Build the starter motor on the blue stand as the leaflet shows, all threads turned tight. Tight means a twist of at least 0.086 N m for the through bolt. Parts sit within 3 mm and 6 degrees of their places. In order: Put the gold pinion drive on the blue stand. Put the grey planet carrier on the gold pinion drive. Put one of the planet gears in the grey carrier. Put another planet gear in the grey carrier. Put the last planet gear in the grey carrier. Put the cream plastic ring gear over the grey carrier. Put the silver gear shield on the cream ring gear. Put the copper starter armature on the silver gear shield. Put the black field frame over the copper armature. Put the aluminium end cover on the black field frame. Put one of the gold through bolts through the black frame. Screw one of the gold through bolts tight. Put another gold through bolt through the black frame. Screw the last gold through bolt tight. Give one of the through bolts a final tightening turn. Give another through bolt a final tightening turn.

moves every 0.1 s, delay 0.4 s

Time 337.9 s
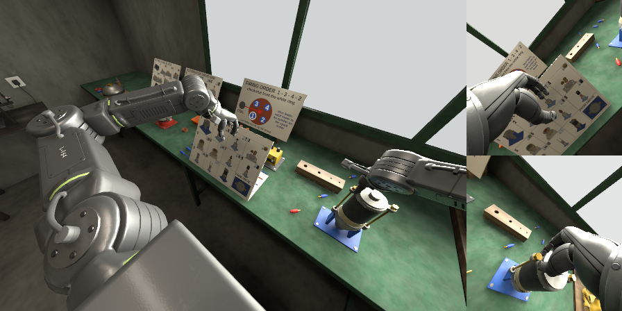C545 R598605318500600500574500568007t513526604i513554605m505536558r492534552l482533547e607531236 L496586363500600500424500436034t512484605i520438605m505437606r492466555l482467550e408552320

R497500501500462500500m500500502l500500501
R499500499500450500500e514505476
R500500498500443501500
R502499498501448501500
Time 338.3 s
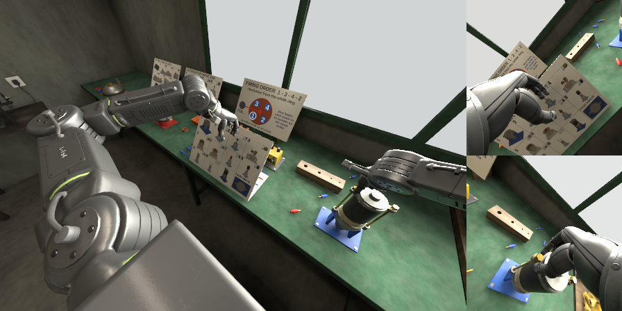C545 R598605318500600500569500572011t513523604i512556605m505536561r492534555l482533549e607531235 L496586363500600500424500436034t512484605i520438605m505437606r492466555l482467550e408552320

R501498499502465501500
hold
hold
R500499499501498500500
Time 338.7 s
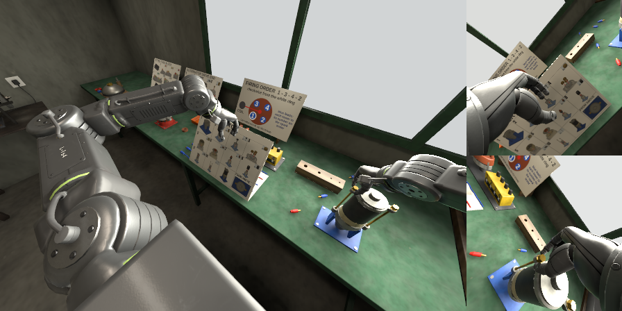C545 R597605318500600498523502597010t513523605i513555606m505536562r492534555l482533550e611532230 L496586363500600500424500436034t512484605i520438605m505437606r492466555l482467550e408552320

hold
hold
hold
R500499498500502500500
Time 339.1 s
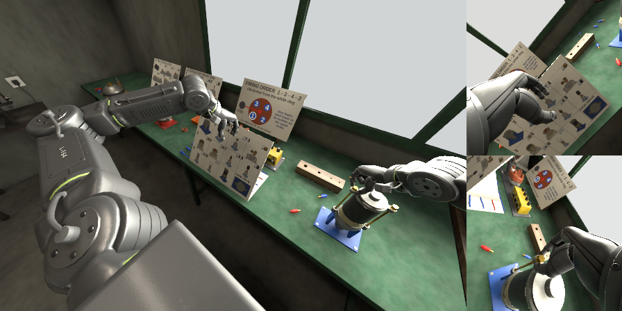C545 R597605319500600500501500600010t513523605i513555606m505536562r492534555l482533550e613535226 L496586363500600500424500436034t512484605i520438605m505437606r492466555l482467550e408552320

R500499498500507500500
R500500498499524500500e497498506
R500500499500539500500
R500499500501537500500
R500498500502524499500
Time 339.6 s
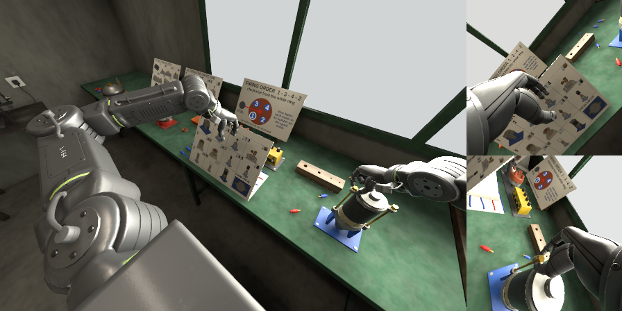C545 R597605319500600500501500600010t513523605i513555606m505536562r492534555l482533550e613535226 L496586363500600500424500436034t512484605i520438605m505437606r492466555l482467550e408552320

hold
hold
hold
hold
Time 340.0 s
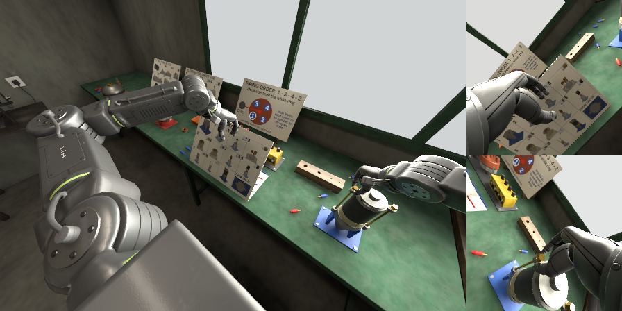C545 R597605319499600499532501595010t513523605i513555606m505536562r492534555l482533550e611534229 L496586363500600500424500436034t512484605i520438605m505437606r492466555l482467550e408552320

Rt499505500i500494500
hold
Rt500505500i501494500
Rt500505500i501495500
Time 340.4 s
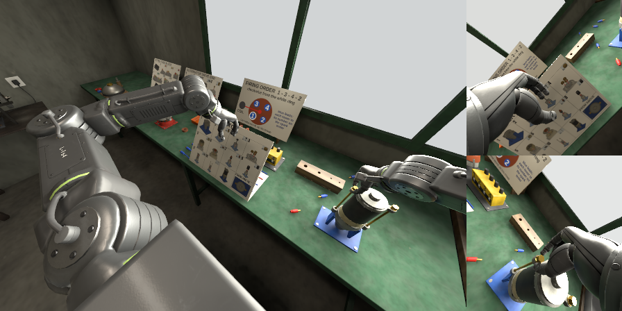C545 R598605319500600500540500592010t513523605i513555606m505536562r492534555l482533550e611534229 L496586363500600500424500436034t512484605i520438605m505437606r492466555l482467550e408552320

Rt501505499i501493498
Rt502516494i503482493m500500498r500500498l500500498
Rt503526487i505473485m500500497l501500498
Rt504529485i506470483r500500497
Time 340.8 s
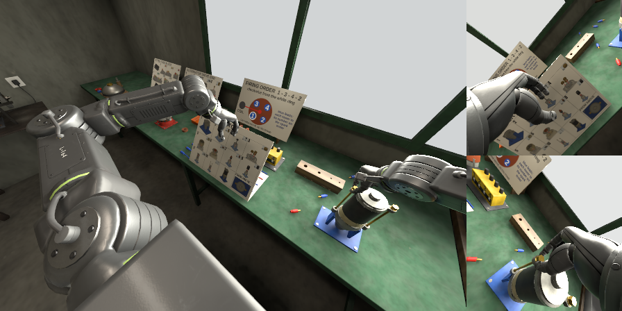C545 R598605319500600500540500592004t512527605i513551606m505536562r492534555l482533550e611534229 L496586363500600500424500436034t512484605i520438605m505437606r492466555l482467550e408552320

R500499498500504500500t504530485i506470483m500500497l501501498
R500499498500511500500m500500497r500500498
R500499498500519500500r500500498l500500498
R500499497500523500500m500500497r500500498l500500498
R500499497500525500500
R501499497500525500500m500500497r500500498l500500498
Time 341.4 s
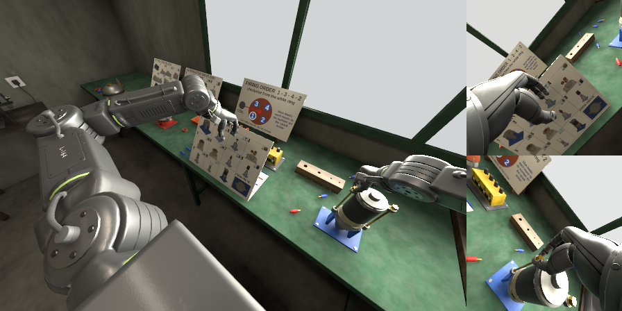C545 R598605319500600500540500591000t513530604i513549605m505536559r492534553l483533548e611534229 L496586363500600500424500436034t512484605i520438605m505437606r492466555l482467550e408552320

R501499497500525500500e489496517
R501499496500525500500
R501499496500525500500t509529485m500501498r500501498l500501499
R501499495500525500500e487497518
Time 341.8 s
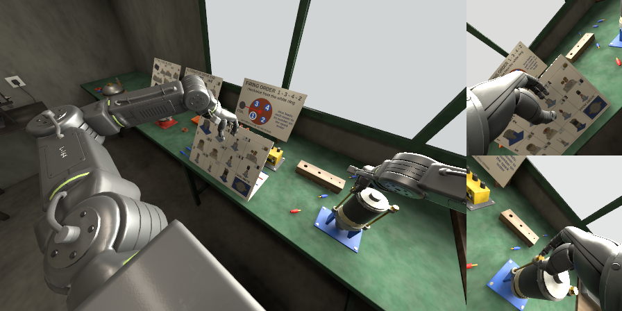C545 R598605318500600500560500580000t510530604i513548605m505537556r492534551l482533545e610534232 L496586363500600500424500436034t512484605i520438605m505437606r492466555l482467550e408552320

R501499495500521500500e488496516
R501499495500514499500t512529486r500501499l500501499
hold
hold
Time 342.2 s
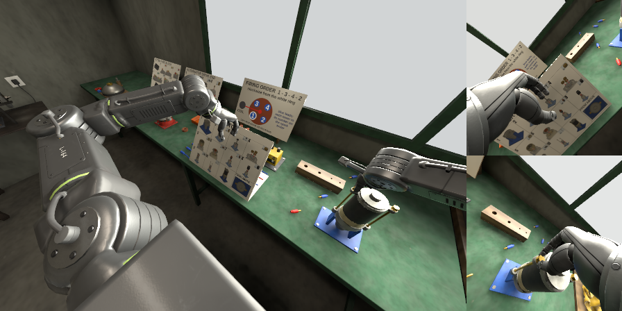C545 R598605318500600500579500561000t508530604i514548605m505537554r492534549l482533544e606533237 L496586363500600500424500436034t512484605i520438605m505437606r492466555l482467550e408552320

Rt514529485r500501499
hold
Rt511523490i503478489
Rt504508498i501492497
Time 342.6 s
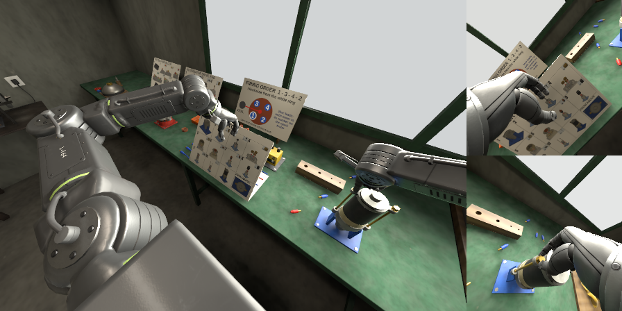C545 R598605318500600501589499546000t507530603i514548605m505538553r492535547l482535543e604531240 L496587362500600500424500436034t512484605i520438605m505437606r492466555l482467550e408552319

Rt499500500i500501500r500499501
Rt499499500i499501500
Rt499498500i499501500
Rt500497499i500500499
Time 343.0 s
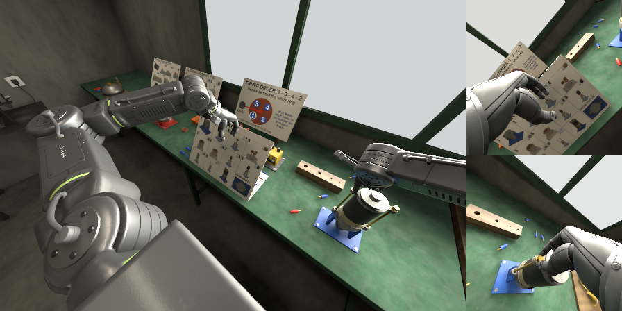C545 R598605318500600501589499545000t508530604i515548605m505538553r492536547l482535543e603531241 L496587362500600500424500436034t512484605i520438605m505437606r492466555l482467550e408552319

Rt501494500i500504499m500500501r500500501l500500501
Rt503495500i499505499m500499505r500499503
Rt503497501i498504500m500498506l500499503
Rt504499501i499501500m500499506r500499506l501498505
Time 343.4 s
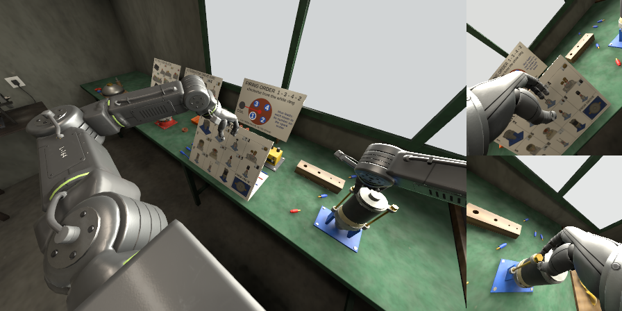C545 R598605318500600501589499545003t507529604i514551606m505538553r492535547l482535543e603531242 L496586363500600500424500436034t512484605i520438605m505437606r492466555l482467550e408552320

R500499498500499501500m500500505
R500499499500492501500i500499500m500501503l500500502
R499499500500483500500m500500502r500500502l500500501
R499500501500466500500m500500502l500500501
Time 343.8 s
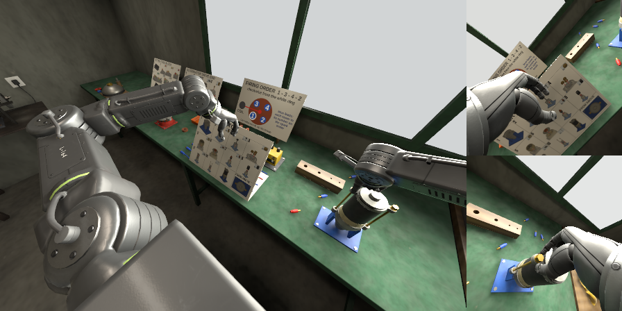C545 R598605318500600500589499545010t510523604i513556605m505536558r492534550l482534545e603531242 L496587363500600500424500436034t512484605i520438605m505437606r492466555l482467550e408552320

R500500500500454500500m500500501l500499502e517502473
R500499498500460500500l500500501
Rl500500501
R500498498501490500500
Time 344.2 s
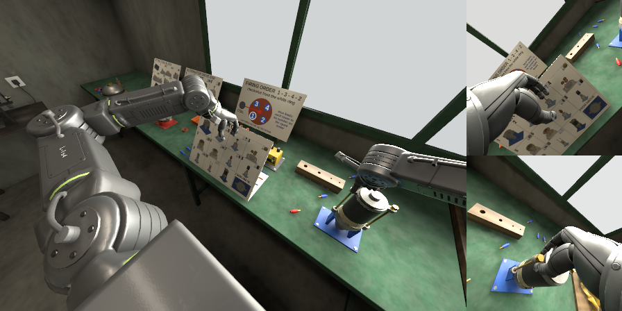C545 R598605318500600500584500554010t512523605i513556605m505536561r492534555l482533548e604532240 L496586363500600500424500436034t512484605i520438605m505437606r492466555l482467550e408552320

hold
hold
hold
hold
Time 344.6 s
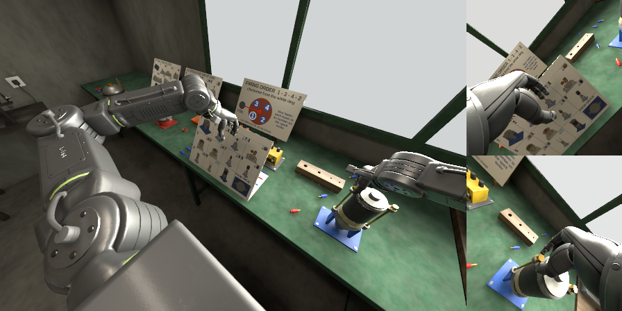C545 R597604319500600500557500582010t512523605i513556605m505536562r492534555l482533550e608532233 L496586363500600500424500436034t512484605i520438605m505437606r492466555l482467550e408552321

hold
hold
Rt500505500i500496500
hold
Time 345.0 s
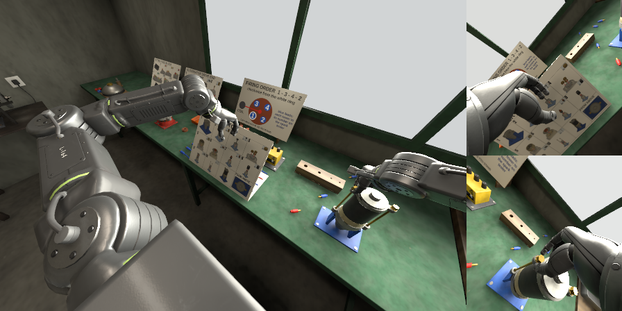C545 R598604319500600500556500583010t512523605i513556605m505536562r492534555l482533550e609532232 L496586363500600500424500436034t512484605i520438605m505437606r492466555l482467550e408552320

Rt500505500i500495500
Rt500505500i500495500
Rt500505500i500495500
Rt501506498i501494498
Rt502516493i503484493m500500498r500500498l501500498
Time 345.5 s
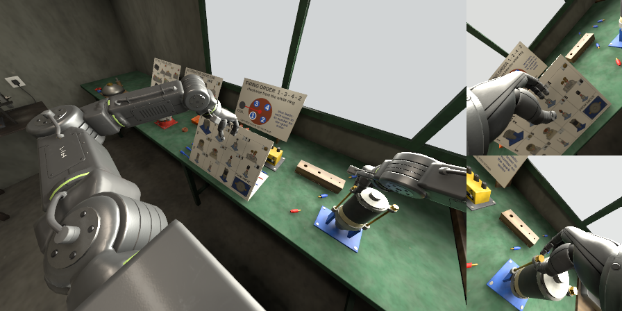C545 R598604319500600500556500583006t512526605i513553605m505536562r492534555l482533550e609532232 L496586363500600500424500436034t512484605i520438605m505437606r492466555l482467550e408552320

Rt503525487i505475487m500500497
R500500498500504500500t503527487i505474487r500500497
R500499498500511500500m500500497l500500498
R500499498500519500500m500500497r500500498
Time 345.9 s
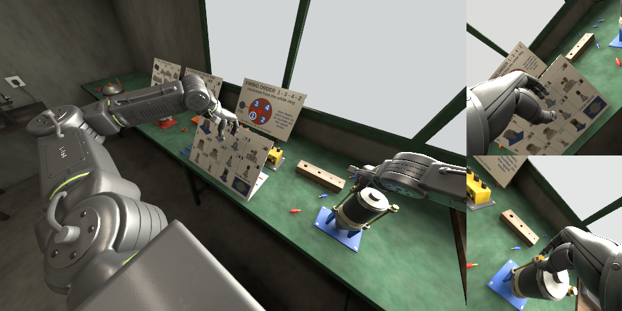C545 R598604319500600500556500583002t513529605i513551606m505536562r492534555l482533550e609532233 L496586363500600500424500436034t512484605i520438605m505437606r492466555l482467550e408552320

R501499498500523500500r500500498l500500498
R501499497500524500500m500500497r500500498l500500498
R501499496500525500500e489497516
R501499496500525500500t506527487m500500497r500500498l500501498
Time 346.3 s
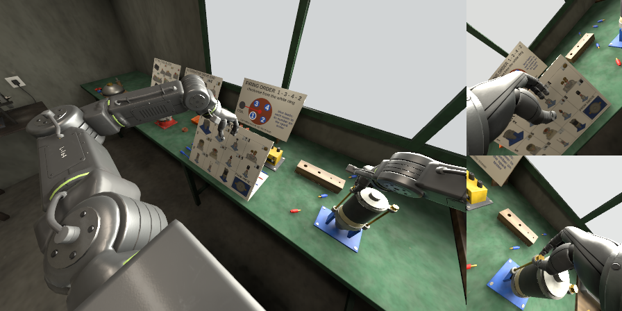C545 R598605319500600500561500579000t512530604i514549605m506536559r492534552l482533547e609532233 L496586363500600500424500436034t512484605i520438605m505437606r492466555l482467550e408552320

R501499495500525500500
R501499494500525500500e487498517
R501499494500525500500t509526488m500501499r499501499l500501499e484494519
R501499494500521500500e484492517
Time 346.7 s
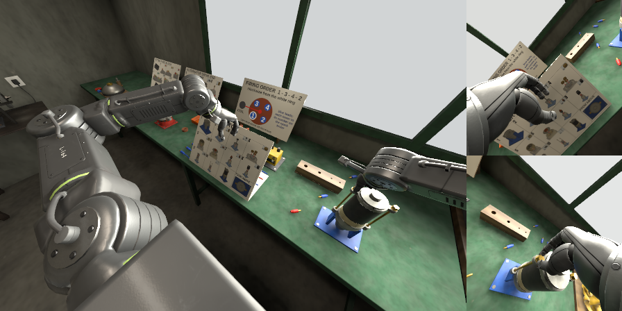C545 R598605318500600500580500560000t510530604i514549605m506537555r492533550l482533545e606532237 L496586363500600500424500436034t512484605i520438605m505437606r492466555l482467550e408552320

R501499494499514499500t511526488m500501499
hold
Rt513526488r500501499
hold
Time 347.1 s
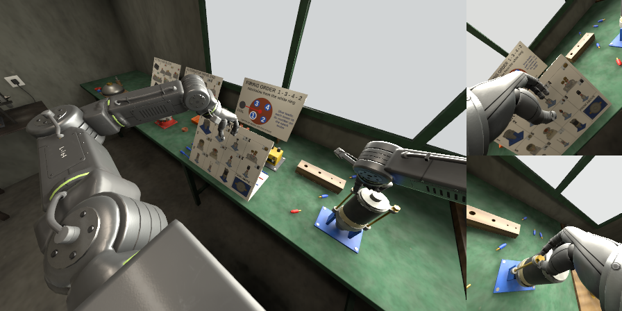C545 R598605318499600501593500536000t508531603i515549605m506537553r492534549l482534544e602531242 L496586362500600500424500436034t512484605i520438605m505437606r492466555l482467550e408552319

hold
R500499494t507514495i501486494
Rt496498500i501502501r500499500
Rt495497500i501503501
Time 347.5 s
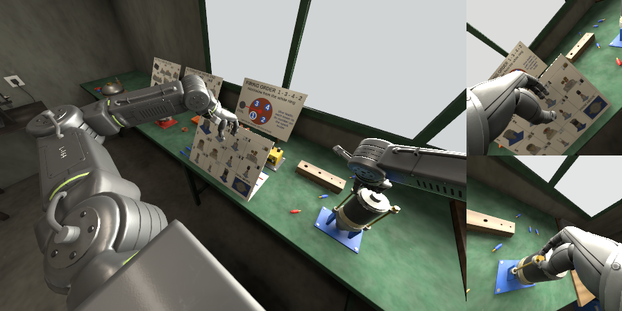C545 R598605317500600500596500528000t508531604i515549605m506538553r491535548l482535543e600529244 L496586362500600500424500436034t512484605i520438605m505437606r492466555l482467550e408552319

Rt496496500i500503500
Rt498496500i500502500
Rt499496500i500502500
Rt500496500i501504500
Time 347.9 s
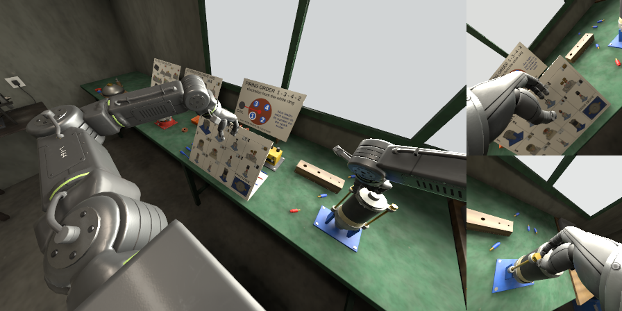C545 R598605317500600500596500528000t510532604i515549605m506538553r492535548l482535543e599529246 L496586363500600500424500436034t512484605i520438605m505437606r492466555l482467550e408552320

hold
Rt501497500i499502499m500499502r500500502l500500501
Rt503498501i498500500m500499506r500500505l501498502
R500499500500496500500t504498501m500498506l500498504
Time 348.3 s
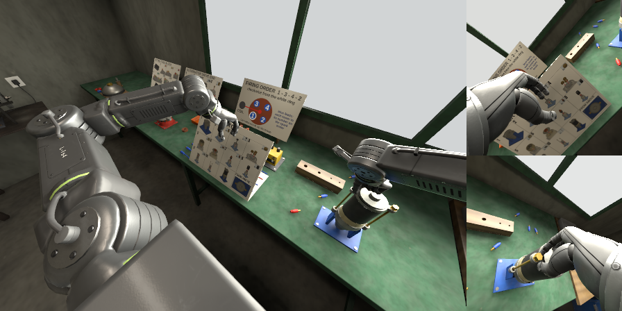C545 R598605317500600500596500528005t507527604i515553606m506538553r492534548l482535543e599529245 L496586363500600500424500436034t512484605i520438605m505437606r492466555l482467550e408552320

R499499502500488500500m500499506r500500502l500499503
R499499503500477501500i499500500m500500504r500500502l500500502
R499500502501466501500t501500500l500500501e515499480
R500500500501457501500l500500501
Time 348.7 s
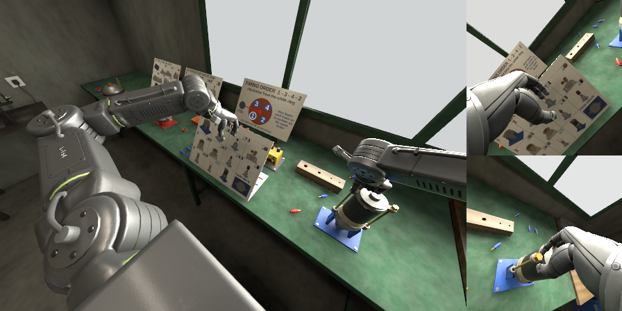C545 R598605317500600500596500528009t509524604i514555605m506537556r492534551l482534545e599529245 L496586363500600500424500436034t512484605i520438605m505437606r492466555l482467550e408552320

R500499498501452500500m500501501r500500502l500500501
R501499498501459500500t501500500l500500501
R501499498501473500500l501500501
Rr500500501l501500501
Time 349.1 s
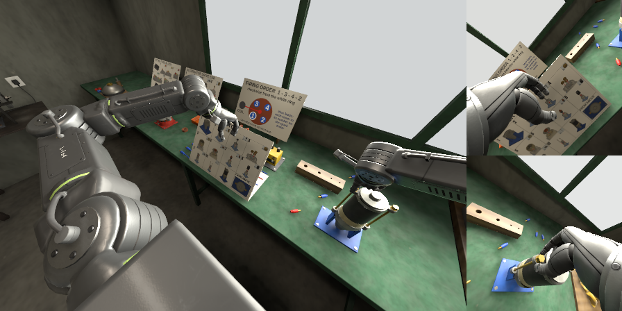C545 R597605319500600500586500551010t512523605i513555605m506536561r492534553l482533547e602529242 L496586363500600500424500436034t512484605i520438605m505437606r492466555l482467550e408552320

Rl500500501
Rl500500501
Rl500500501
R500499498500500500500
